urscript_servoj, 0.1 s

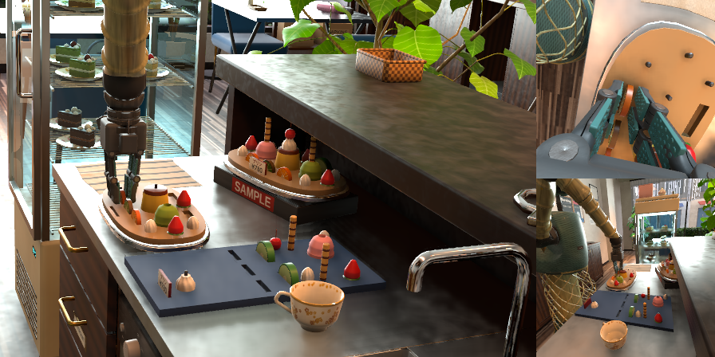R joints 127 15 45 124 -73 -45 -15, 549 11 50, 0 0 -100, 98 21 0, 19. Torso joints 582. Base. Camera 466 -1687 657, 21 93 -31, 98 -19 8
servoj([2.2084, 0.2689, 0.7782, 2.1683, -1.2702, -0.7892, -0.2624])
rq_move(211)
set_torso([0.582])
set_base([0.000, 0.000, 0.0000])

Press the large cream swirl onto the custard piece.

servoj([2.2270, 0.2806, 0.7882, 2.1732, -1.2468, -0.8032, -0.2789])
set_base([0.000, 0.000, -0.0001])
